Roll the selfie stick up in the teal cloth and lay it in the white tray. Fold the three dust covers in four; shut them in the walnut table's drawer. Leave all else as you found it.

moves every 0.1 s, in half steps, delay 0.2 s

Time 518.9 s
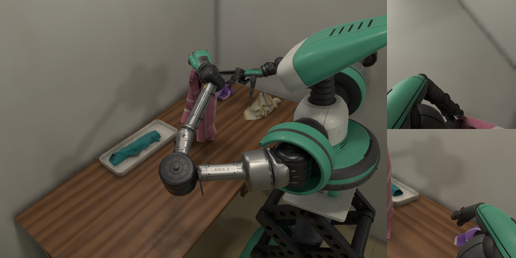C537 R548688568456587478414467540096t515489623i523605624m506602625r490540566l478539560e667632544 L502631517482571568519570432000t513465625i525453625m507453625r490457556l478458551e487644392

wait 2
R497500496
R494502490497498501500
R487502481497496501500
R480504475497494498500
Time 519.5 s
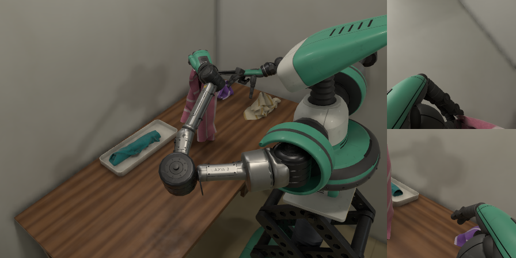C537 R548688568456587478414467540096t515488623i523606624m506606625r490540566l478539560e667632545 L502631517482571568519570432000t513465625i525453625m507453625r490457556l478458551e487644392

R474506465495492497500
R471508458492490498500e477508517
R468508450489490499500e472508517
R465510444489490499500e472514517
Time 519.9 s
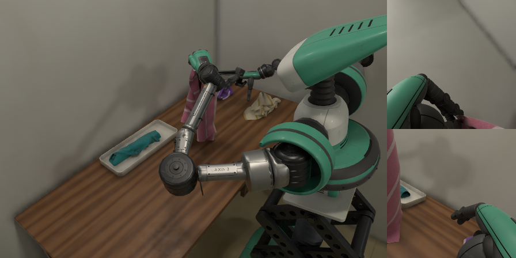C537 R544689562458587474412469537096t515488623i523606624m506606625r490540566l478539560e664633547 L502631517482571568519570432000t513465625i525453625m507453625r490457556l478458551e487644392

R465512436487490499500e473526519
R463506435484492500500e475532516
R466506435484494500500e476534514
R470506435481496501500e477536508
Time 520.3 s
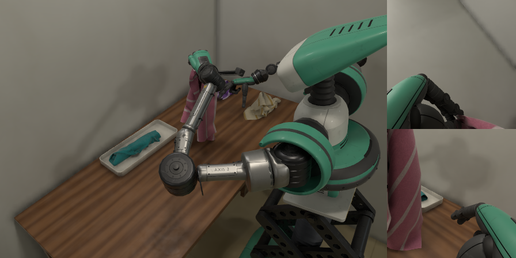C537 R537692550461584463409473532096t515488623i523606624m506606625r490540566l478539560e658637551 L502631517482571568519570432000t513465625i525453625m507453625r490457556l478458551e487644392

R474502440478498502500e484548505
R480502450477502503500e492556498
R483500461476508505500e498556492
R486494472476510505500e505554487
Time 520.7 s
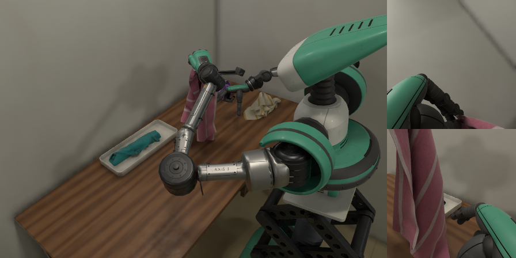C537 R530692536462578450408477533096t515488623i523606624m506606625r490540566l478539560e653646553 L502631517482571568519571432000t513465625i525453625m507453625r490457556l478458551e487643392

R494496483477514503500e511554481
R502498497477518503500e516550475
R506500510478520502500e523546472
R512502520479522500500e527542469
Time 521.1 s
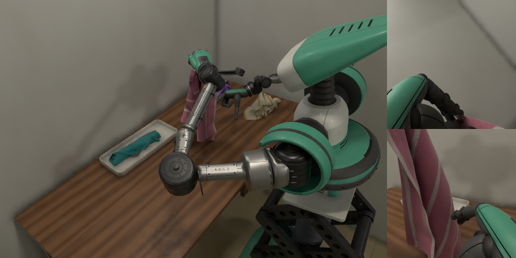C537 R527691529454566440413481545096t515488623i523606624m506606625r490540566l478539560e655660549 L502631517482571568519570432000t513465625i525453625m507453625r490457556l478458551e487644392

R518504529481524501500e530534467
R523506533484526500500e531528465
R525506537487524499500
R527508538489522499500
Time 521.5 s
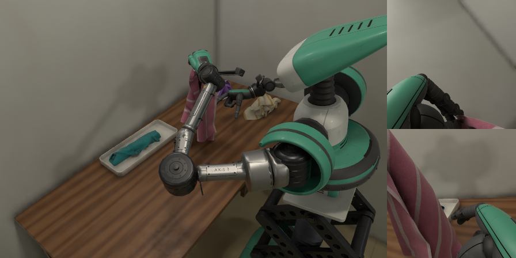C537 R529691533445557439421488560096t515488623i523606624m506606625r490540566l478539560e660667544 L502631517482571568519570431000t513465625i525453625m507453625r490457556l478458551e487644392

R528508536492522498500e527512469
R525508533493520496500e524506474
R524508527495514497500e519504479
R519506520497510498500e513502485
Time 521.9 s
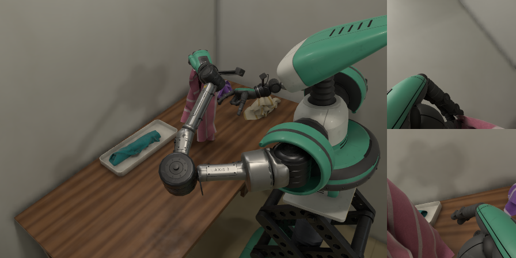C537 R534693541435552445433494574096t515488623i523606624m506606625r490540566l478539560e666670536 L502631517482571568519570432000t513465625i525453625m507453625r490457556l478458551e487644392

R512504511498508499500e509498492
R504500505e505500496
Re501502498
hold
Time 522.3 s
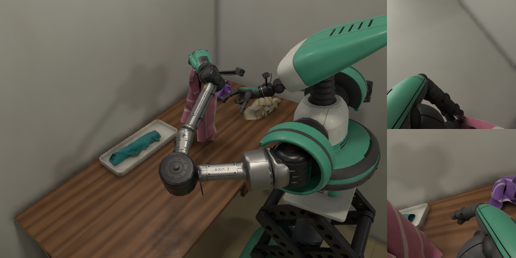C537 R538694546431552449440498580096t515488623i523606624m506606625r490540566l478539560e669671533 L502631517482571568519570432000t513465625i525453625m507453625r490457556l478458551e487644392

hold
R495502493494498499500t500503501i500493501m500496500
R490506485487496499500t500508501i500488501m500491500
R484510480478494499500t500511501i500486501m500487500
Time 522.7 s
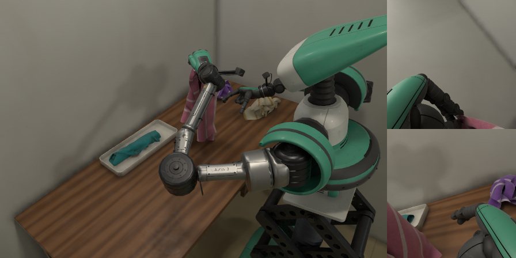C537 R538694546431552449440498580096t515488623i523605624m506606625r490540566l478539560e669671532 L502631517482571568519570432000t513465625i525453625m507453625r490457556l478458551e487644392

R480514475470494499500t500512500i501488500m500488500
R480514470469492498500t500511500i501488500m500488500
R478514469469492498500t500512500i500489500m500488500
R476514468468492500500t500514500i500488500m500488500
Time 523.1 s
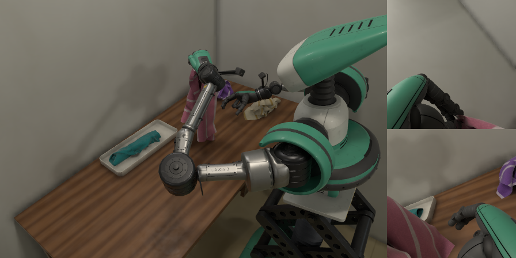C537 R535696541434541438436513576074t515501624i524588625m506592625r490540566l478539560e666669537 L502631517482571568519570432000t513465625i525453625m507453625r490457556l478458551e487644392

R476516468468492500500t500512500i500489500m500488500
R476514468470494499500t500511500i500495500m500490500
R475512470478496499500t500503500i500496500m500495500
R476512473487496499500t500502500m500497500
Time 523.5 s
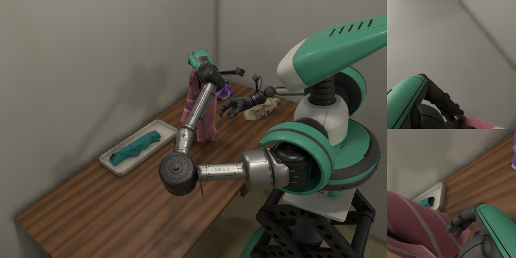C537 R530699534438525426432530567044t515516624i524574626m506576625r490540566l478539560e660673539 L502631517482571568519570431000t513465625i525453625m507453625r490457556l478458551e487644392

R476512477493498501500t500499500i500499500m501500500
R476508482t500505499i500497499m500497499l500500499
R480506486t500502500i500499500m500499500l501500500
R489504491501500498500t500504500i500498500m500498500
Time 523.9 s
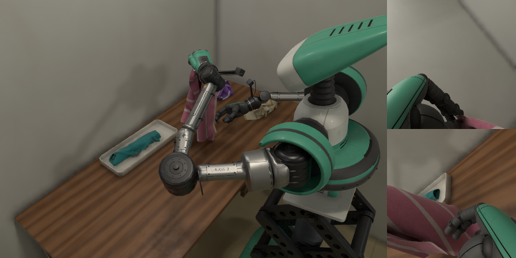C537 R523702528440517422430536562037t515520624i524571625m506572625r490540566l478539559e654681538 L502631517482571568519570432000t513465625i525453625m507453625r490457556l478458551e487644392

R496502495t501509498i499496499m500496499r500501498l500500498
R498500499t500501500i500501500m500500501r500501500l500499500
Rt500498500r500500501l500500501
Rm500503501
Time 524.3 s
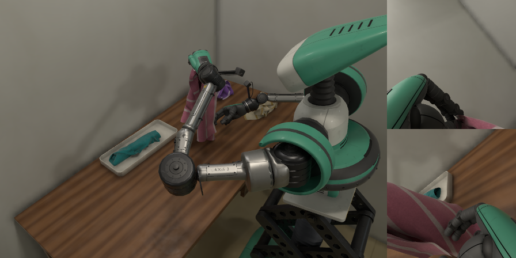C537 R522702526440518422431537562027t515527623i523568625m506569625r490541565l479539558e652682538 L502631517482571568519570432000t513465625i525453625m507453625r490457556l478458551e487644392

Rm500501500
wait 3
R497500496
R493502492e494500503
R490502485e491502504
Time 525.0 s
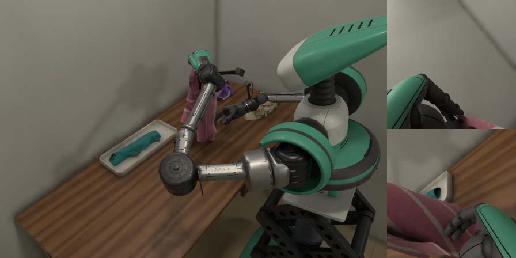C537 R522702527440518422431537562034t515523624i524571625m506571626r490540566l479539560e652682538 L502631517482571568519570432000t513465625i525453625m507453625r490457556l478458551e487644392

R486502483e488508500
R484504480e486512497
R482504479e484514496
R485506478
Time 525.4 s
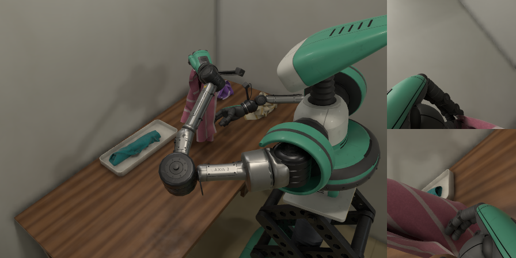C537 R520703524440518422431537562034t515523624i524571625m506571626r490540566l479539560e650683539 L502631517482571568519570431000t513465625i525453625m507453625r490457556l478458551e487644392

R484504480
R486502483
R489504487
R495502493
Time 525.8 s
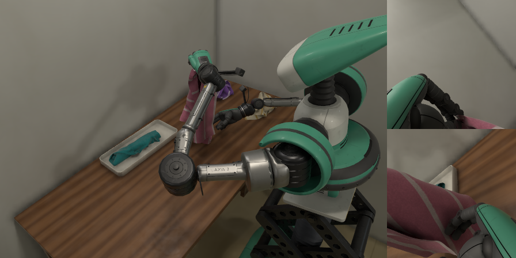C537 R516704519440518422431537562034t515523624i524571625m506571626r490540566l479539560e647686537 L502631517482571568519570432000t513465625i525453625m507453625r490457556l478458551e487644392

R497500496
hold
hold
hold
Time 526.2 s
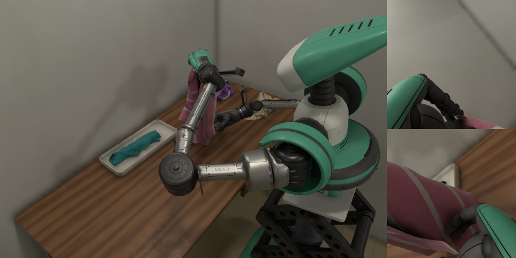C537 R514705517440518422431537562034t515523624i524571625m506571626r490540566l479539560e645688536 L502631517482571568519570432000t513465625i525453625m507453625r490457556l478458551e487644392

hold
hold
hold
hold
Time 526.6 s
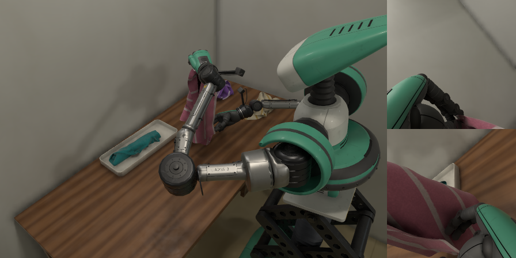C537 R514705517440518422431537562034t515523624i524571625m506571626r490540566l479539560e645688536 L502631517482571568519570432000t513465625i525453625m507453625r490457556l478458551e487644392

hold
hold
Rt500501501i500498500m500497500
Rt500504501i500495500m500494500
hold
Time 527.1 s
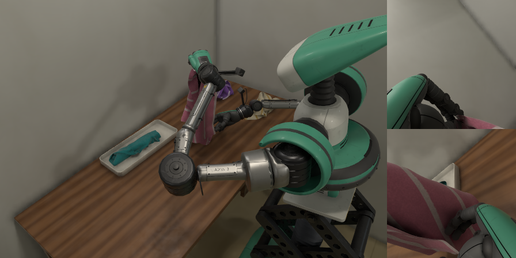C537 R514705517440518422431537562034t515523624i524571625m506571626r490540566l479539560e645688536 L502631517482571568519570432000t513465625i525453625m507453625r490457556l478458551e487644392

Rt500506500i500495500m500494500
Rt500506500i500495500m500494500
Rt500506500i500495500m500494500
Rt500506500i500495500m500494500
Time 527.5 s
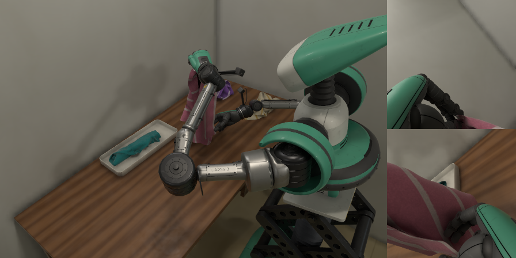C537 R514705517440518422431537562024t515527625i524566625m506565626r490540566l479539560e645688536 L502631517482571568519570432000t513465625i525453625m507453625r490457556l478458551e487644392

Rt500506500i500495500m500494500
Rt500506500i500495500m500494500
Rt500506500i500495500m500494500
Rt500506500i500495500m500494500
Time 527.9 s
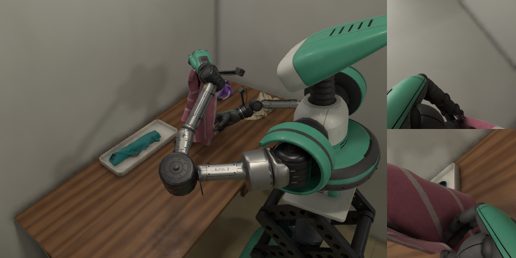C537 R514705517440518422431537562008t515535625i524559625m506556626r490540566l479539560e645688536 L502631517482571568519570432000t513465625i525453625m507453625r490457556l478458551e487644392

Rt500506500i500494500m500494500
Rt500507499i500494499m500494499
Rt500508499i499493499
Rt500508497i499496499m500495497
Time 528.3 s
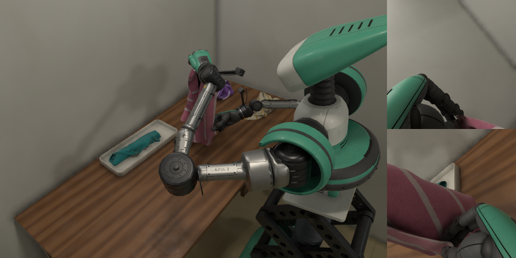C537 R514705517440518422431537562000t515539626i524554626m506551627r490540566l479539560e645688536 L502631517482571568519570432000t513465625i525453625m507453625r490457556l478458551e487644392

Rt501519493i497492497m499490494r500500498l500500498
Rt503532487i495485494m498484491r500500497
Rt504537484i495484493m497483490r500500497l501500497
Rr500500497
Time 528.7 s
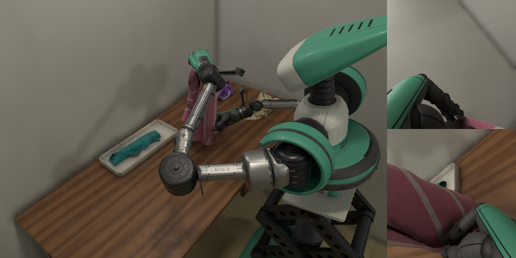C537 R514705517440518422431537562000t515539626i524550626m507550626r490540566l479539560e645688536 L502631517482571568519570432000t513465625i525453625m507453625r490457556l478458551e487644392

Rr500500497l501501497
Ri496487494r500500497
Ri495487494r500500497l500500498
Rr500500497l500500498
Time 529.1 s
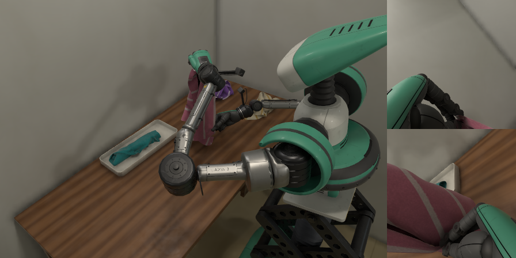C537 R514705517440518422431537562000t514542626i524548625m506550627r490540562l479540556e645688536 L502631517482571568519570432000t513465625i525453625m507453625r490457556l478458551e487644392

Ri498485493l500500498
Rr500501498l500501498
Ri495487494l500501498
Rt504533485r499501498
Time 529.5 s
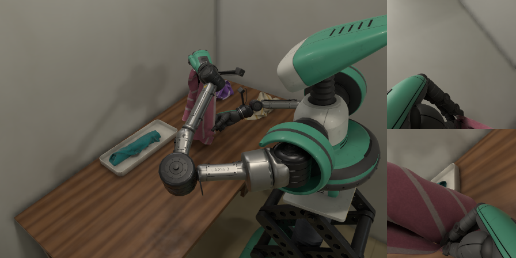C537 R514705517440518422431537562000t514543625i524548625m506549626r490540559l479540553e645688536 L502631517482571568519570432000t513465625i525453625m507453625r490457556l478458551e487644392

Ri493489495r499501499l500501499
hold
Rr500502499
hold
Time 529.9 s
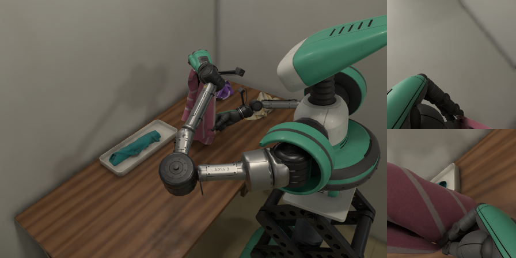C537 R514705517440518422431537562000t515543625i526546624m506549626r490541557l478541551e645688536 L502631517482571568519570432000t513465625i525453625m507453625r490457556l478458551e487644392

hold
hold
hold
hold
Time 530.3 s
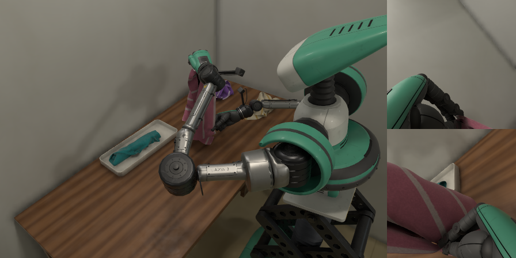C537 R514705517440518422431537562000t515543625i526546624m506549626r490543556l478542551e645688536 L502631517482571568519570432000t513465625i525453625m507453625r490457556l478458551e487644392

R503494504504500500500 L498498495
R506488510513500501500 L494498490
R509482517521500500500 L490496485500498500500
R510478519526500499500 L486496480500496500500
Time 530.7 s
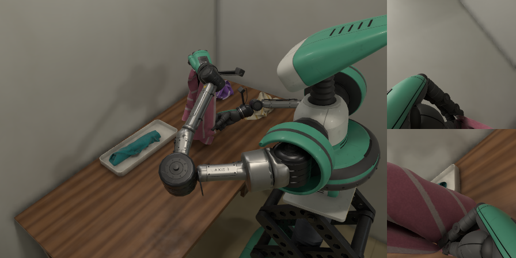C537 R515704518440520423431535563000t515543625i526546624m506549626r490543556l478542551e645687537 L502631516482571568519570432000t513465625i525453625m507453625r490457556l478458551e487644392

R511476522530500501500 L483496477498494499500
R511474525531500502500 L481498473498494499500
R511474525532500500500 L480496470498494499500
R511470522531500499500 L481496469498494499500
